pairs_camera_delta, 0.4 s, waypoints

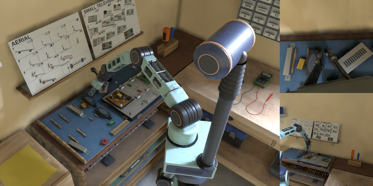R -318 -3 1863, -47 48 74, 44 -60 66, 12. Base. Camera 1299, 1 -74 -68

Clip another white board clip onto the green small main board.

position x=+12 y=-25 z=-20 rotation rx=-0.3 ry=+0.1 rz=-0.1 grip=-12 | base forward=+0 left=+0 turn_left=+0.0
